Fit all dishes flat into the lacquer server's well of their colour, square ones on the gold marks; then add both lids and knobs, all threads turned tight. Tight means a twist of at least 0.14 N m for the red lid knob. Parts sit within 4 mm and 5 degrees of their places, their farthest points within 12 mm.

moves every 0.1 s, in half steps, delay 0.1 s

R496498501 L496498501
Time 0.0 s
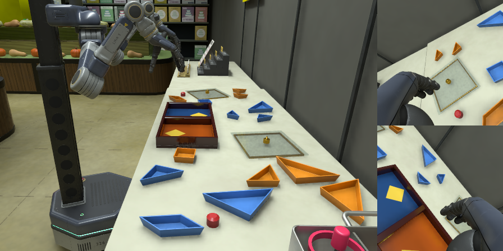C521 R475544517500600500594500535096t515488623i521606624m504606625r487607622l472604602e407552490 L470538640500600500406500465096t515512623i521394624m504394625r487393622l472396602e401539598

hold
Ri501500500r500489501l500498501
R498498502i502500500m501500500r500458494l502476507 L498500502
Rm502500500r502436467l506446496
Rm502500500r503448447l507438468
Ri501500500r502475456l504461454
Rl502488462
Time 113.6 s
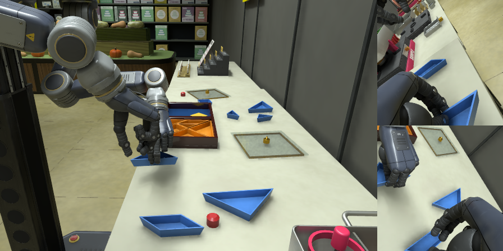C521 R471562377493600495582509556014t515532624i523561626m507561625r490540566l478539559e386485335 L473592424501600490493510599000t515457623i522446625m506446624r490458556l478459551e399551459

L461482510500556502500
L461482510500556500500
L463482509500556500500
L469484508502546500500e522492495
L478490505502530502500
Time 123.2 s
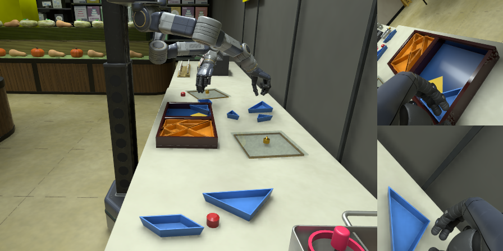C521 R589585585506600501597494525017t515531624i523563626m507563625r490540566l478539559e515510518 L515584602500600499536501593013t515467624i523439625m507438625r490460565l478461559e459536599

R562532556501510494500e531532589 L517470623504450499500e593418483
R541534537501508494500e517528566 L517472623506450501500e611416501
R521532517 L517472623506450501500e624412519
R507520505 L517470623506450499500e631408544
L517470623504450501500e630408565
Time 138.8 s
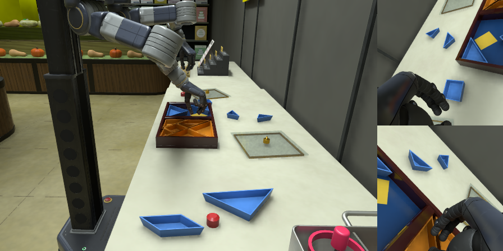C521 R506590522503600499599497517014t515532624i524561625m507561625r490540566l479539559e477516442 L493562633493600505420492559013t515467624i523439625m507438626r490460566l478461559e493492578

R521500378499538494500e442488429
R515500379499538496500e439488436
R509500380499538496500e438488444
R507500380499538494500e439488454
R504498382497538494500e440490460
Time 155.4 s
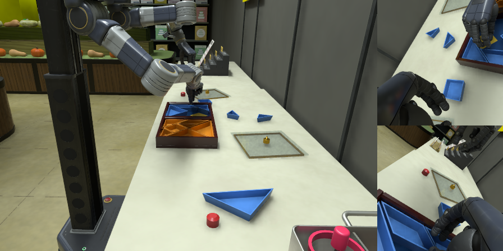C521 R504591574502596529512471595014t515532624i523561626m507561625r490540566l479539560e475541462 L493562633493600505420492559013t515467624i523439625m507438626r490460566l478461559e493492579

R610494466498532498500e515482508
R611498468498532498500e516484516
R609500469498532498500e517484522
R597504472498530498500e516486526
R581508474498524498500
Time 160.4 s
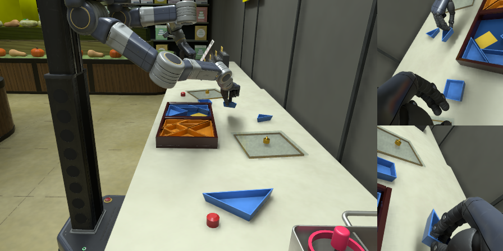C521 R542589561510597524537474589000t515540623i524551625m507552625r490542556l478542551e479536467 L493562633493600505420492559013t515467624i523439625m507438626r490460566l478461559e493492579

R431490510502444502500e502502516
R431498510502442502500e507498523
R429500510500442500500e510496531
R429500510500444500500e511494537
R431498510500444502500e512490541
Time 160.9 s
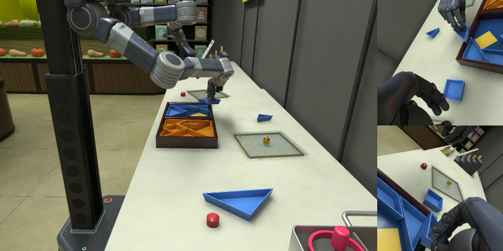C521 R523587565496596526485474595000t514540623i524551625m507552625r490542556l478542551e480537470 L493562633493600505420491559013t515467624i523439625m507438626r490460566l478461559e493492579

R431498510500444502500
R435500509500446500500
R443502508500454500500
R456508506500466502500
R472516504500478500500
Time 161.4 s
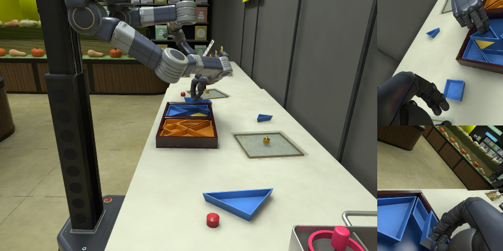C521 R505587567484596521441473576000t514540623i524551625m507552625r490542556l478542551e482535481 L493562633493600505420492559013t515467624i523439625m507438626r490460566l478461559e493492579

R484516500500488500500
Rt508536479i494480489m497480487r500501500
hold
hold
hold
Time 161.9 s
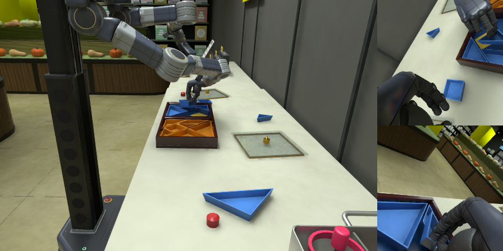C521 R501590568481596520433473569000t514540623i523551625m507552625r490542556l478542551e482535486 L493562633493600505420492559013t515467624i523439625m507438626r490460566l478461559e493492579

hold
R500500498
hold
hold
hold
R497512496504504501500
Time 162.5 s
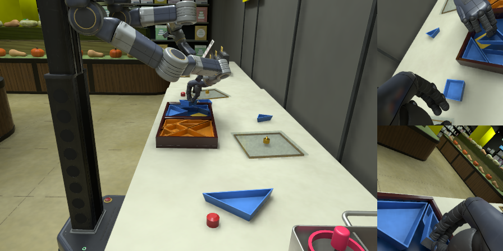C521 R501590568481596520433473569000t514540623i523552625m507552625r490543556l478542551e482535486 L493562633493600505420492559013t515467624i523439625m507438626r490460566l478461559e493492579

R497526494508506501500
R497532494508506501500
R497530496
R498526498e497502510
R498520498502500500500e502498512
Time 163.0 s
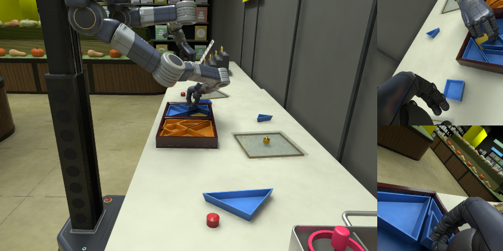C521 R501597568481595525436469570000t514540623i523552625m507552625r490543556l478542551e480539485 L493562633493600505420492559013t515467624i523439625m507438626r490460566l478461559e493492579

R498514498
R498512498500500500500
R498506498
R496502499
hold
R498502498
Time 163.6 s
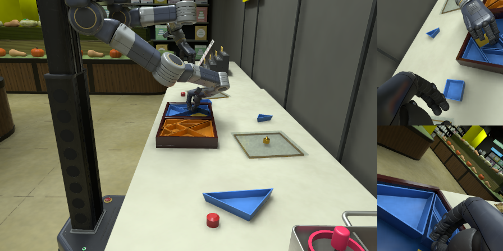C521 R501601568481595526436468570000t514541623i523552625m507552625r490543556l478542551e479539487 L493562633493600505420492559013t515467624i523439625m507438626r490460566l478461559e493492579

hold
hold
R498498498
Rt509536480i495479489
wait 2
Rt506523490i497487494m498487493 L507508489500508498500t500502501i500498500m500499500
Rt501504499i499498499m500498499 L517518479497516496500
Rt500499500i500501500m500501500 L530528470495526495500
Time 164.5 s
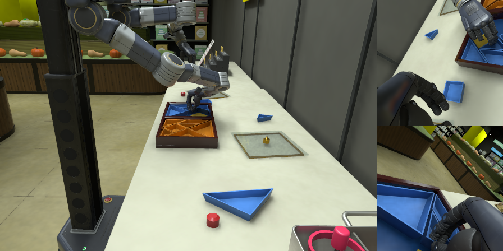C521 R501601568481595525436468570000t515540623i524552625m508552625r490543556l478542551e479539487 L495563632494600505422492562015t515468624i523438625m507438626r490460566l478461559e493492578

Rt499498500i500503500m499502500 L539536462495534493500
Rt500497499i500503499m500503499 L548546455493540493500e501526492
Rt500494500i500507500m500507500r500499501l500499501 L558554450491546493500e499528496
Rt501494500m499507500r500497503 L561562445489550493500e500534502
R498496498t501496501r500498506l501498505e502500500 L559564445489550493500
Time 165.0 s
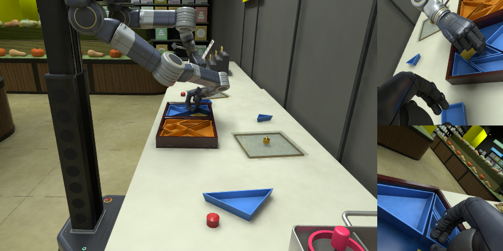C521 R501601568481595525436468570008t514535623i523558625m508558625r490542557l478541551e479539487 L509576620500600498451502587017t515469625i523437625m507437626r490460566l478461559e493499576

R498478498r500499504l500499504 L552562452489542493500
R497460492500502500500i500501500r500500503l500500504 L539562462491534495500
R493450467498512498500r500500502l500499504 L521554479495520497500
R491444437495522497500l501499504 L509540491498508498500
R487450407494534497500r500500502e463512368 L499520494
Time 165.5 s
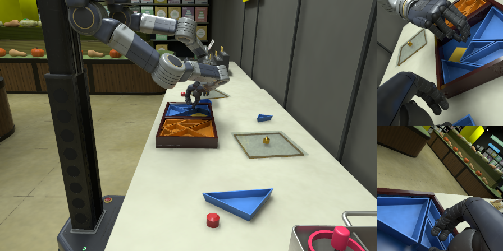C521 R501592563483595525440470574015t515532624i524561625m507562625r490540562l478539557e479539479 L520593610502599490480510598017t515469625i523437625m507437626r490460566l478461559e493510579

R484460387491542495500r500500502e442512359 L497504496
R483466379491544495500r500500502e425512367
R483470377492544497500r500500502e413508383
R485470379490544499500e407500400
R485472381488546500500e403494415
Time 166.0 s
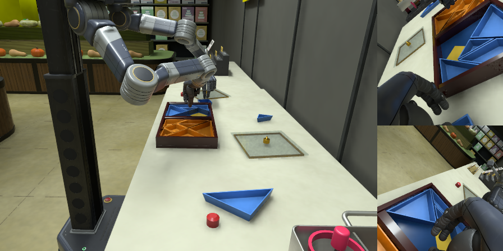C521 R498582531497598521474479594015t515532624i524561625m507562625r490540565l479539559e461543442 L520595609502599489481511598017t515469625i523437625m507437626r490460566l478461559e492512580

R487474379488546500500e401490425
R487472377488544502500e402484437
R487472379488544504500e404480449
R489472378488544504500e405476459
R489474378488546504500e409476470
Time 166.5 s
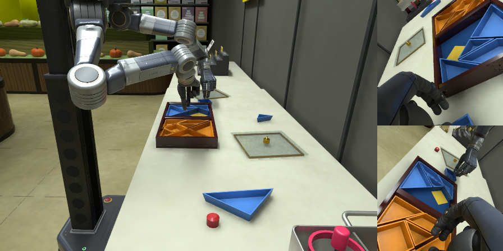C521 R494575497503599511518489598015t515532624i524561625m507562625r490540566l479539559e432540423 L520595609502599489481511598017t515469625i523437625m507437626r490460566l478461559e492512580

R489474378489546506500e416474477
R489472380489544506500e425472482
R489472380489544506500e434470487
R489474380491544507500e442470492
R490474382491544507500e453468493
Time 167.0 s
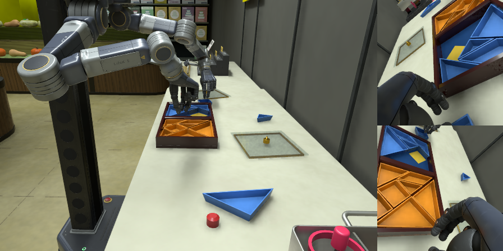C521 R491567462501600500558500581015t515532624i524561625m507562625r490540566l479539559e408533417 L520595609502599490481511598017t515469625i523437625m507437626r490460566l478461559e492512580

R489474394493540507500e465470493
R491478408495536507500e473472494
R494484430495528507500e487480496
R495488452497518505500e495486497
R497494476498510502500
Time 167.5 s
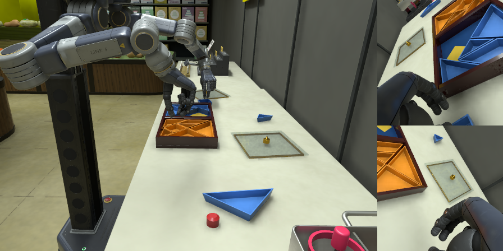C521 R489562437493600496582508557015t515532624i524561625m507562625r490540566l479539559e398526416 L520595609502599490481511598017t515469625i523437625m507437626r490460566l478461559e492512580

R497496494498502500500
R498498500
hold
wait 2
R499500504
R499500506
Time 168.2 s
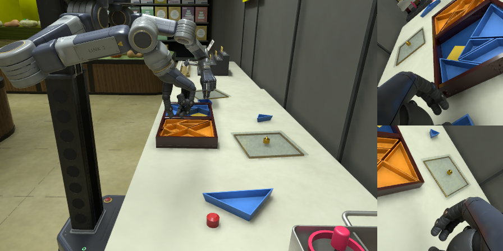C521 R489561435493600495583509556015t515532624i524561625m507562625r490540566l479539559e397525415 L520595609502599490481511598017t515469625i523437625m507437626r490460566l478461559e492512580

hold
hold
hold
L498514500
L498528500
L498534502
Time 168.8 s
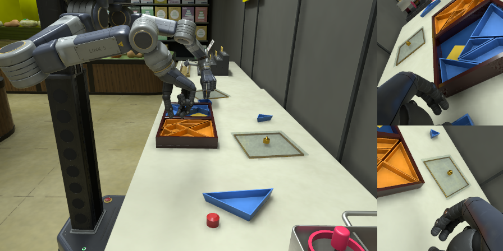C521 R489562435493600495583509556015t515532624i524561625m507562625r490540566l479539559e398525416 L520596609502599490481511598017t515469625i523437625m507437626r490460566l478461559e492513581

L498532502500502500500
L498528502
L498520500
L498512500
L498506500
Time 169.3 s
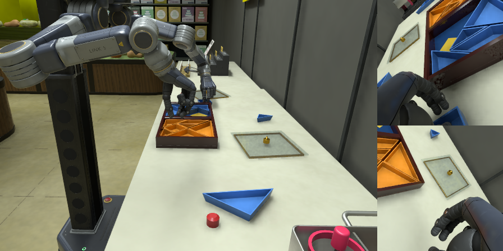C521 R489561435493600495583509556015t515532624i524561625m507562625r490540566l479539559e398525416 L520604609502599490482511598017t515469625i523437625m507437626r490460566l478461559e491518583

hold
L498500502
L498500502
hold
Lt500494500i500504500m500505500
Lt500493500i500505500m500506500
Lt500493500i500505500m500506500
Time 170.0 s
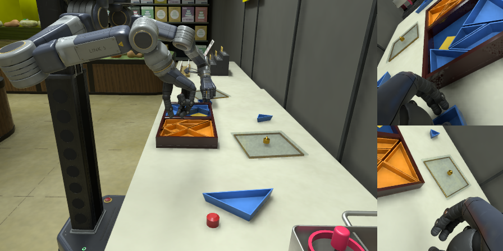C521 R489561435493600495583509556015t515532624i524561625m507562625r490540566l479539559e398525416 L520605609502599490482510598015t515468625i523438625m507438626r490460566l478461559e491519583

Lt500493499i500505500m499506499
Lt500494500i500505500m500506500
Li500505500m500506500
Lt500498499i500502499m500501499
Lt502482492i498508496m499507495r500500499l501500499
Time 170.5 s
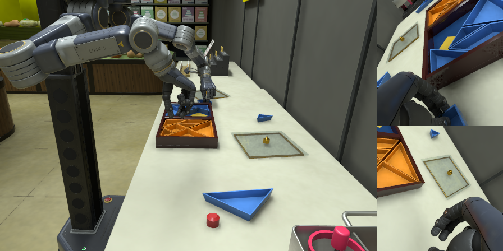C521 R489561435493600495583509556015t515532624i524561625m507562625r490540566l479539559e398525416 L520605609502599490482510598000t515461626i524445626m507446626r490460566l478461559e491519583

Lt504467483i497515493m498514491r500500497l501500497
Lt506458474i496520490m498520487
Lt506460476r500500497
Li495520490r500500497l500500498
Lt507462477l501500498
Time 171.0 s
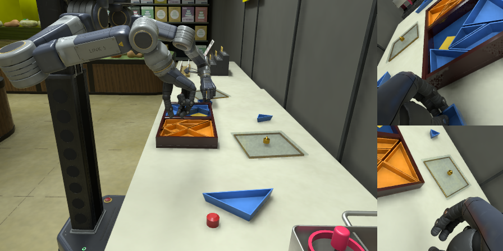C521 R489561435493600495583509556015t515532624i524561625m507562625r490540566l479539559e398525416 L520605609502599490482510598000t514457624i521445625m505446625r490460563l479461557e491519583

Lr500500497l501499498
Lr500500497l500499498
hold
Lr500499497l500500498
hold
L498496500l500499498
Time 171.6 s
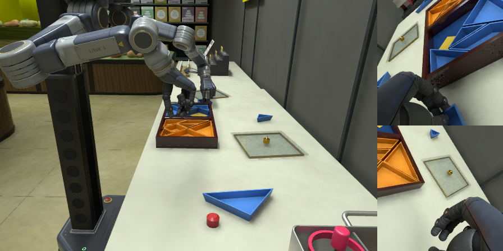C521 R489562435493600495583509556015t515532624i524561625m507562625r490540566l479539559e398525416 L520605609502599490481510598000t515457624i525446625m506446625r490460558l479460553e491519583

L498482500
L498464500r499499499e507472493
L496444488500496500500
L494432473500490500500
L492440441500480500500r500498499
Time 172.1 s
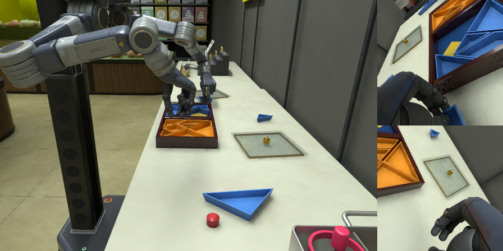C521 R489561435493600495583509556015t515532624i524561625m507562625r490540566l479539559e398525415 L520598608502599490480510597000t515458624i525446625m506446625r490458556l478459551e492513580

L489454409500472500500e484444403
L487470393500466500500e471442393
L486484387500464500500e456452389
L486494387500464502500e445454393
L487500391500464502500e438456406
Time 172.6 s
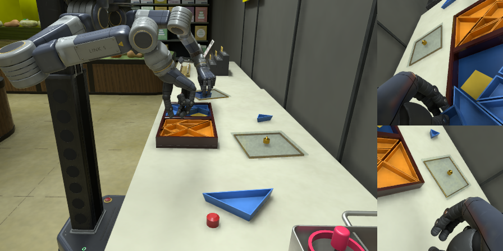C521 R489561435493600495583509556015t515532624i524561625m507562625r490540566l479539559e398525415 L517587583505600491455510589000t515458624i525446625m506446625r490457555l478459551e485499553

L488502403500468500500e436460418
L489506419500474500500e435484428
L492512445500482500500e446514445
L496518470500490500500e462526463
L499512490e481522482
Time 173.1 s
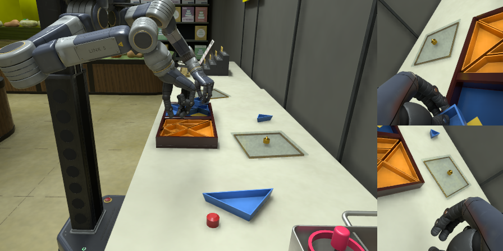C521 R489562435493600495583509556015t515532624i524561625m507562625r490540566l479539559e398525415 L514588558506600494432509573000t515458624i525446625m506446625r490457555l478459551e468493532

L498504498e493508493
L498500500500500500500e498502498
Le500496500
hold
hold
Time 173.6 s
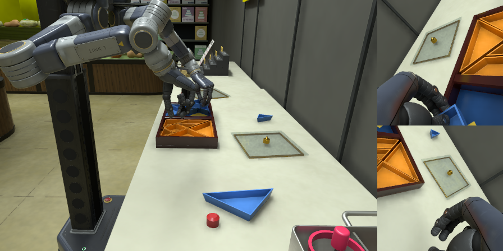C521 R489562435493600495583509556015t515532624i524561625m507562625r490540566l479539559e398525415 L514590556506600494431508572000t515458624i525446625m506446625r490457555l478459551e466496530

hold
hold
L499514504503500504500
L499530504505500507500
L499534504505500505500
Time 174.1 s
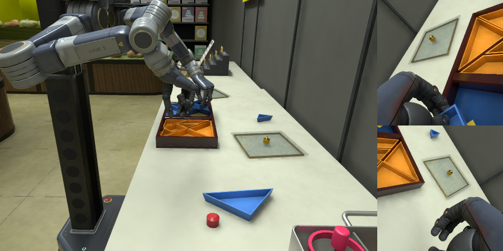C521 R489561435493600495583509556015t515532624i524561625m507562625r490540566l479539559e398525415 L514592557504600495431506572000t515458624i525446625m506446625r490457555l478459551e466496530

L498534502505500503500e498532500
L498530502e491536495
L498524500e492536497
L498518500e496526501
L496514503
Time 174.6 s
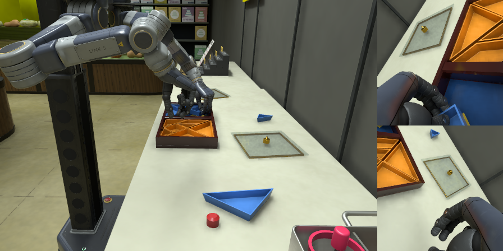C521 R489562435493600495583509556015t515532624i524561625m507562625r490540566l479539559e398525415 L514601557501600498431502572000t515458624i525446625m506446625r490457555l478459551e465505529

L498508502
L498504502
L498502502i494521489
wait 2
Lt503479491i497511496m499511495
Lt501500500i501500500m500501500
Lt500501500i501499500m500499500
Lt500502500i501497500m500497500
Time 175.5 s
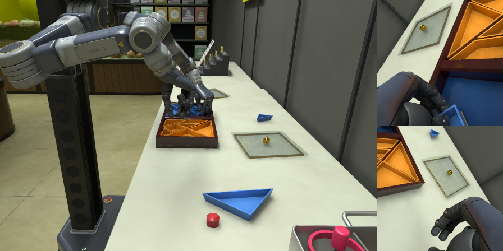C521 R489562435493600495583509556015t515532624i524561625m507562625r490540566l479539559e398525415 L514602557501600498431502572000t515459624i524445625m506445626r490457555l478459551e465507529

Lt500503499i500496499m500496499
Lt500508500i500493500m500493500r500501502l500501501
Lt500508500m501493500r500504503l501503503
Lt500505501i499498501m501493501r500501505l501502505
Lt500502500m501493501r500501504
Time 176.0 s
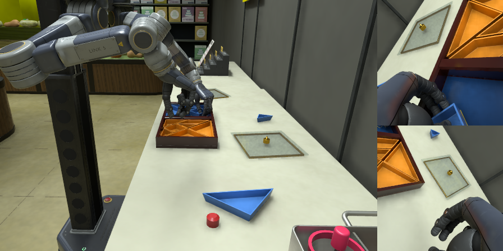C521 R489561435493600495583509556015t515532624i524561625m507562625r490540566l479539559e398525415 L514603557501600498430502572013t515467624i525438625m506440624r490459558l478461553e465507529

Lr500500507
Lm500494501r500501505l500499503
R498498502
Lm500494502r500500502l500500502
hold
Ll500500501
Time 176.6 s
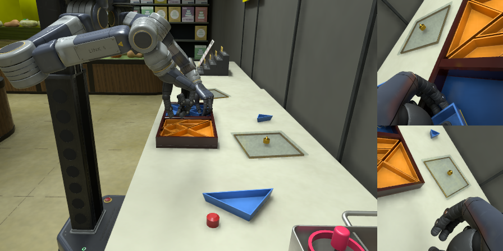C521 R489561435493600495583509556015t515532624i524561625m507562625r490540566l479539559e398525415 L514603557501600498430502572014t515468624i524439626m507438625r490460566l478461558e465507529

Ll500500501
L502488498m499495502
L502472498
L512458500498498500500
L531448504498494498500m500500501e506464501
L557452504495490495500m501504499e518466512
